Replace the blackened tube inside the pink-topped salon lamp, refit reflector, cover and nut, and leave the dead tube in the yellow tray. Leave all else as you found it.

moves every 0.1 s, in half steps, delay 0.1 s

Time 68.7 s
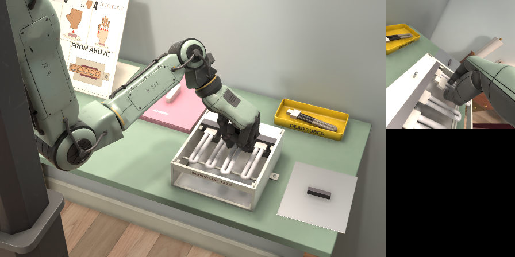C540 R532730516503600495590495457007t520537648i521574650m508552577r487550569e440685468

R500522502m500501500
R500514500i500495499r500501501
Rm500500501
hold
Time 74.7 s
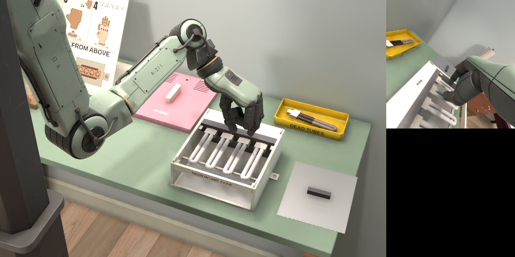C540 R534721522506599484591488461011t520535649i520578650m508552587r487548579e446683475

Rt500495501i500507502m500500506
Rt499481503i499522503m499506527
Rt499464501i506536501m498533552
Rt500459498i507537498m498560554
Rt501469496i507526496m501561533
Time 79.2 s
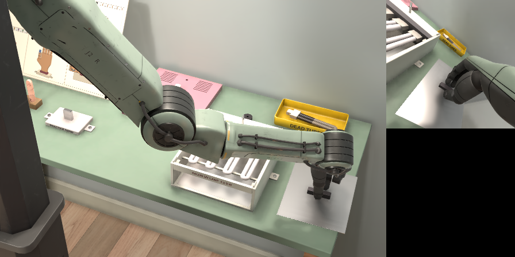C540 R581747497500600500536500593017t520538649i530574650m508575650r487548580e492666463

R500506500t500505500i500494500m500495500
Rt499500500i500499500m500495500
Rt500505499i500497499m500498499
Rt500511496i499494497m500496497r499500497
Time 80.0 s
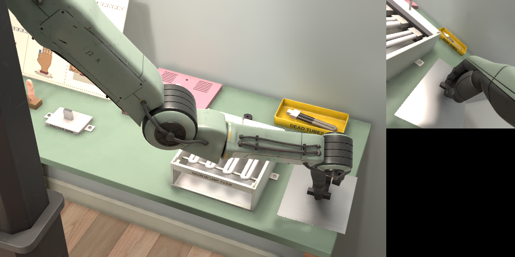C540 R581748497500600500536500593008t520542649i531569650m509570650r487548576e493666463

R500490500r500500497
R500474500r500501497
R500446500
R498422500r500501497
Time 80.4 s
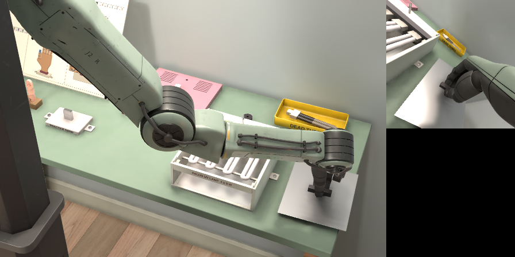C540 R581744497500600500536500593008t520542649i531569650m508569650r487549572e492667463

R496406501
R494404501500504502500r500501497
R483418505500514502500
R469442510500526502500
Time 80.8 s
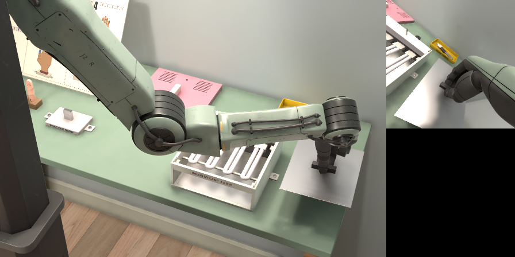C540 R580724497501600500539500592008t519542649i531569650m508569650r486550569e488669463

R460468512500532500500r500502499
R456488515500534500500
R456500515500536502500
R458502512500536502500
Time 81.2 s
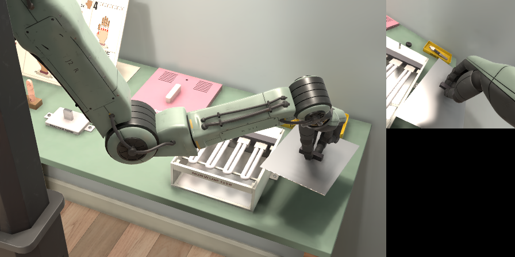C540 R571718500500600500560500580008t520542649i531569650m508569650r486552567e475676464

R458500512500534500500
R456500513500534500500
R454500515500536500500
R456500515500536500500
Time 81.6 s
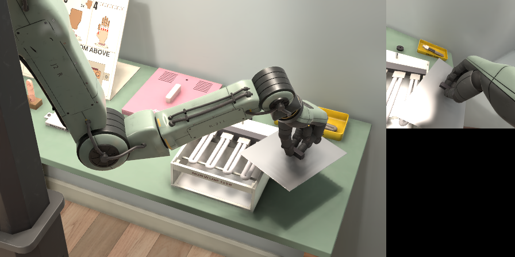C540 R562718502500600500580500560008t520542649i531569650m508569650r486552567e460681465

R456500513498534500500
R456500513500534500500
R456500515500536500500t502517495i499491497
R456500515500536502500
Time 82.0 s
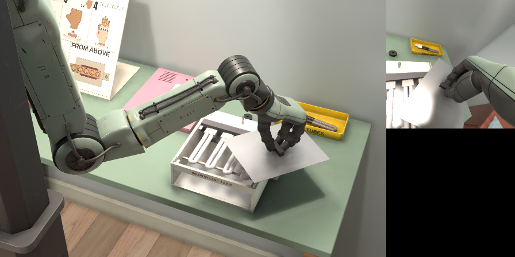C540 R552718505500600500593500536008t520542649i531569650m508569650r486552567e447684465

R456500513500534502500
R458500512500534500500
R458502512500536500500
R456500515500536502500
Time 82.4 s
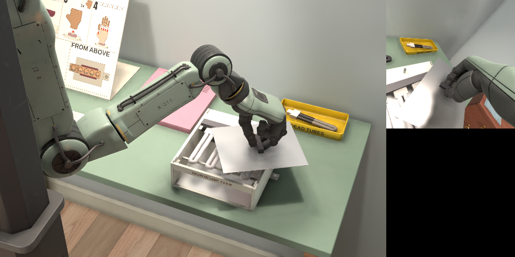C540 R542718508500600500600500509008t520542649i531569650m508570650r486552567e439685463

R456500515500536502500
R458500514500534502500
R458502512500534502500
R458502512498536500500
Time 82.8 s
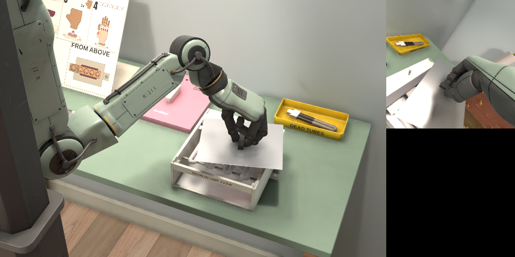C540 R532718511500600500598500481008t520542649i531569650m508570650r486552567e436685462

R462514512498532500500
R469528510500524502500
R483532505500514502500
R494526501500504502500
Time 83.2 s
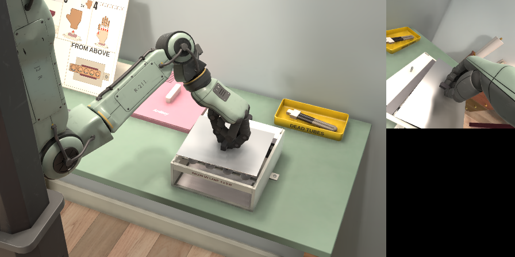C540 R524722513501600500592499460008t520542649i531569650m508570650r486552567e435685462

R500516500
hold
hold
hold
Rt503517494
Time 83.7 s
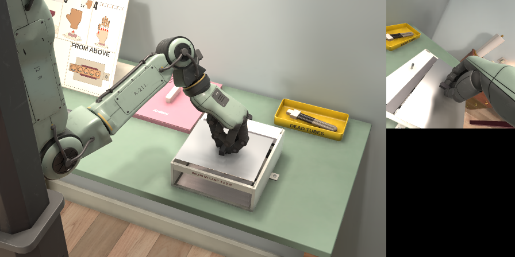C540 R524725513500600500591500459008t520542649i531569650m508570650r486552567e435685462

hold
R502496502491502498500
R505496505485502497500
R505502503487502498500
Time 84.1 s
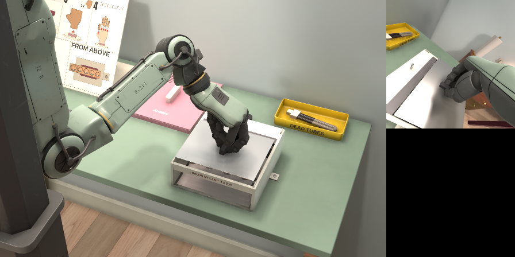C540 R525725513501600496591497459008t520542649i531569650m508569650r486552567e436685463

R502510502
R500512500
R498510498
R496506503
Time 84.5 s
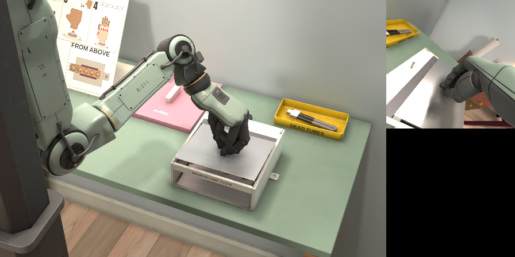C540 R525727513501600492591495458008t520542649i531569650m508569650r486552567e437685465

R498502509
R500502508502500502500
R501504504503500504500i498490496
R502504502503500506500
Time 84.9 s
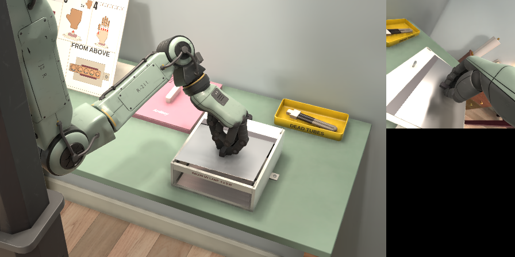C540 R525728514500600493591497458008t520542649i531569650m508570650r486552567e437685465

R502506502505500505500
R502506500504500501500
R500506500506500499500
R500506498506500497500
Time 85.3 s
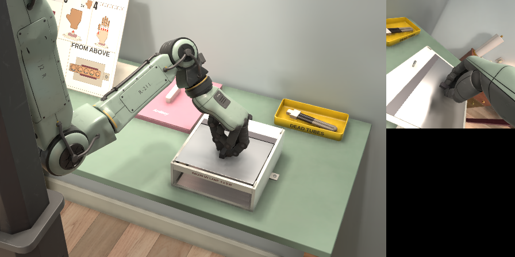C540 R525729514498600495591500458008t520542649i531569650m508569650r486552567e437685465

R500504498506500497500
R500504498
R500504498502500500500
R500504498502500500500
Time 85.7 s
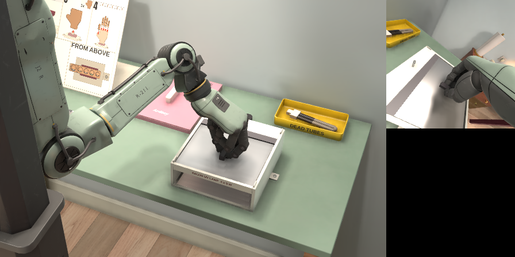C540 R525730514500600499591500458008t520542649i531569650m508569650r486552567e436685463

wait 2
Rt502510497i499495498m500496498
R500504500t500501500i500499500m500499500
Rt500499500i500501500m500501500
Rt500499500
Rt500499500i500501500m500501500
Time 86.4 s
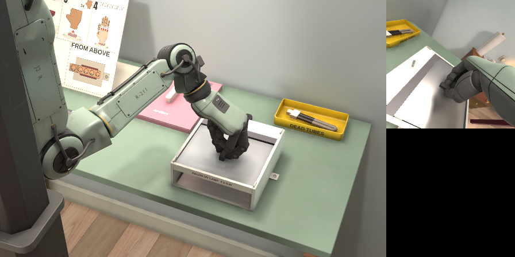C540 R525730513500600500591500458010t520541649i531570650m508570650r486552567e435685462

R500498500t500499500i500501500m500501500
R500474500t500495500i500505500m500505500
R497450507t500491500i499509500m500508500r500498505
R484450534t500491500i499510500m500509500r500496508
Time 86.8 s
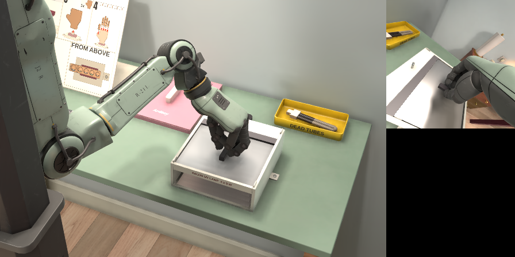C540 R525726514500600500591500458016t520538649i531573650m508573650r486552567e435685462

R473464562r500497508
R467480582t500498500r500499507
R463494591r500500505
R461500593
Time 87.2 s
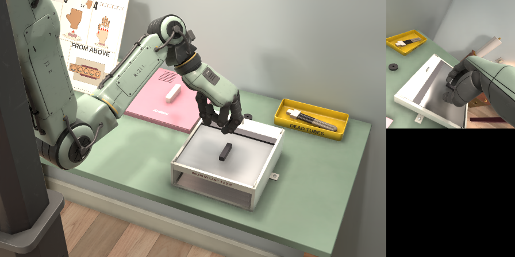C540 R518719528501600499591499458031t520531649i530581650m508581650r487549577e439685468

R461500591
R461500591
R463500591
R463500591
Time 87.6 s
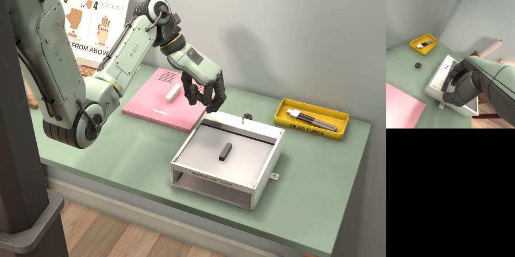C540 R509720549501600499591499458032t520531649i530582650m508581650r487549579e443682481

R461502591
R461506591502498502500
R462514589
R464526587
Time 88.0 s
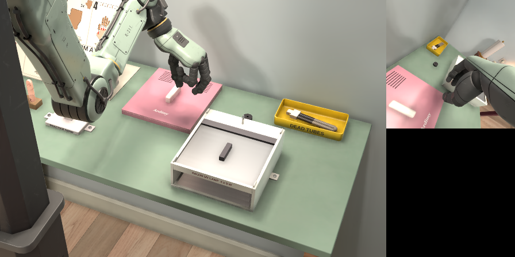C540 R501721569500600499591499458032t520531649i530582650m508581650r487549579e445678496

R467536582
R469546573
R472552565
R480550545
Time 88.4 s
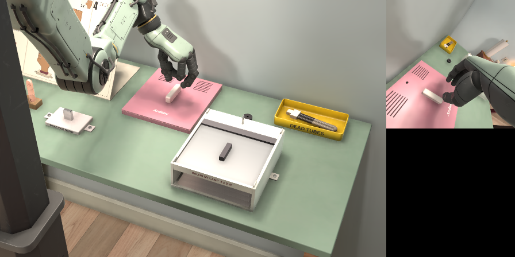C540 R494728585500600499591499458032t520531649i530582650m508581650r487549579e445671510

R490546524
R498530509
hold
hold
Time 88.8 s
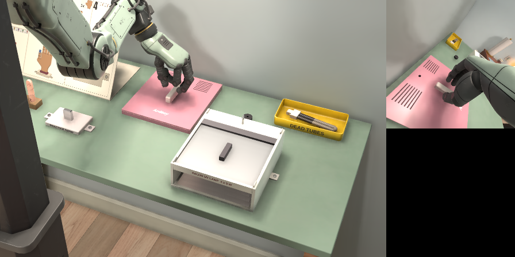C540 R491738592500600499591500458032t520531649i530582650m508581650r487549579e445667517

R500510498t500502500i500498500m500498500
R500520498t500505500i500495500m500495500
R500522500t500506500i500494500m500494500
R500522500t500505500i500494500m500494500
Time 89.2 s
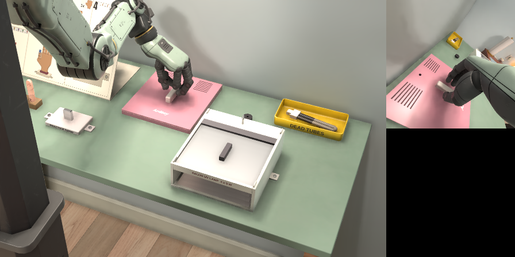C540 R491741591500600500591500458026t520533649i530579650m508578650r487549579e445667517

R500516500t500505500i500494500m500494500
R500510500t500505500i500494500m500494500
Rt500505500i500494500m500497500
Rt500501499i500498499
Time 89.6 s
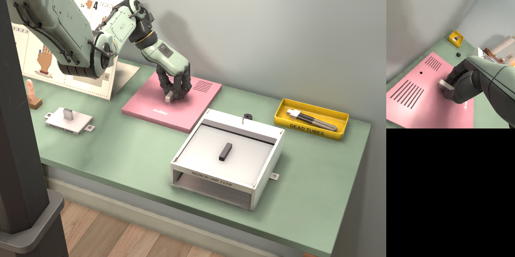C540 R491744591500600500591500458014t520538649i531572651m508572651r487549579e445666518

Rt501511496i499495498m500495497r500500499
Rt502521493i498490496m499490495r500500496
Rt503529489i498486495m499487493
Rm499487494r500500496
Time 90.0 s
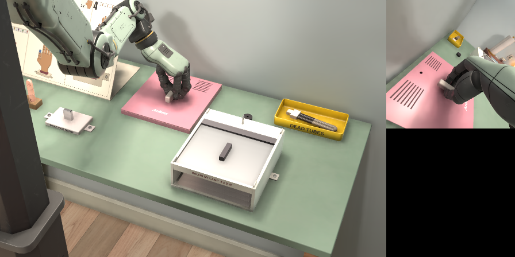C540 R491744591500600500591500458012t520540648i530571650m508571650r487549577e445666518

Rr500500497
R500498500r500500497
R500488500r500501497
R500470500
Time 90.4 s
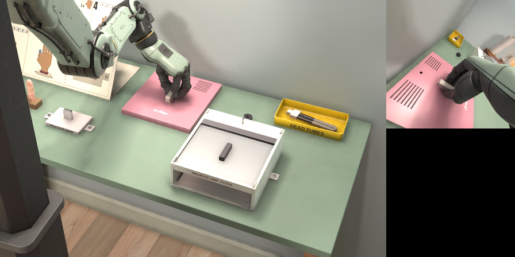C540 R491744591500600500591500458011t520541648i531570650m508571650r487549573e445666518

R502442500r500501497
R502418500
R501404496r500501497
R506402487
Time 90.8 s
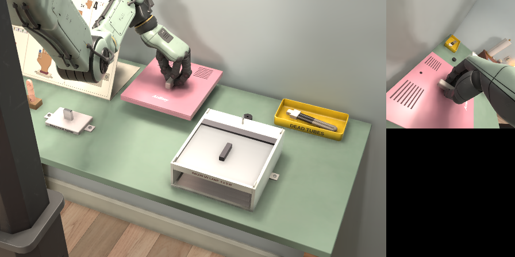C540 R491729591500600500591500459011t520541648i531571650m508571650r487550570e444668516

R521420459
R535446430r500501499
R546474412
R549492405
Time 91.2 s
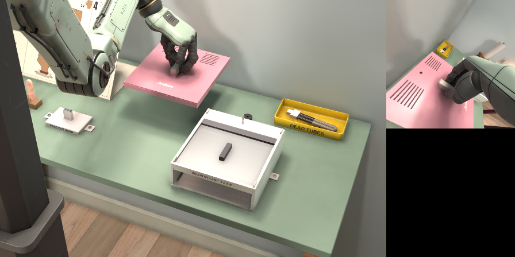C540 R496714580500600500591500459011t520541648i531571650m508571650r486551568e445672509

R549500405
R547500405
R547500405
R549500405
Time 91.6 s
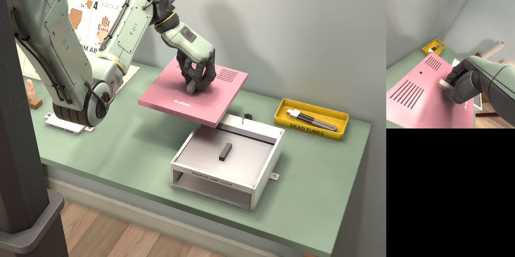C540 R507714559499600500591501459011t520541648i531571650m508571650r486552568e446679493

R549500405
R547500405500498498500
R547500405
R545502408
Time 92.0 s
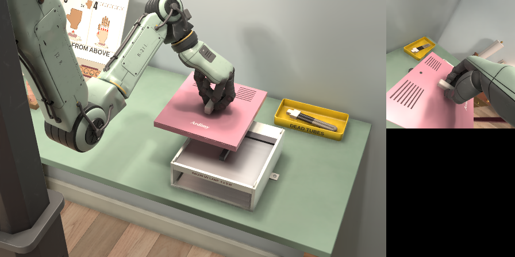C540 R518714538499600501591501460011t520541648i531571650m508571650r486552568e445683479

R542508414
R537514428
R521522459
R506524489
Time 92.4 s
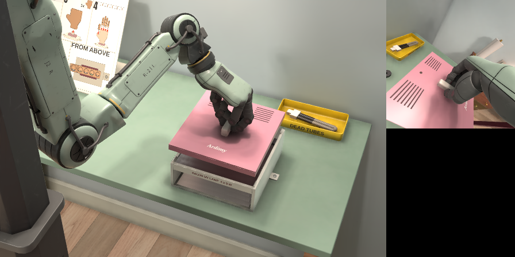C540 R527716520499600501591501460011t520541648i531571650m508571650r486552568e441684469

R498516502
hold
hold
hold
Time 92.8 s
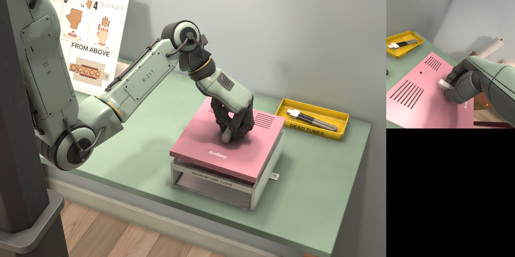C540 R527719520500600500591500459011t520541648i531571650m508571650r486552568e440685468

R502502500498500498500
R502504500
R500506500500500498500
R500506500
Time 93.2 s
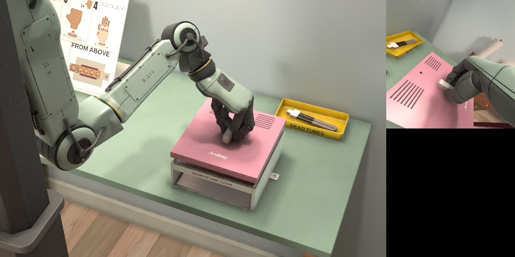C540 R528720520501600499591499459011t520541648i531571650m508571650r486552568e440684468

R500508500
R500508500
R498508500
R498510500t503526490i497486494
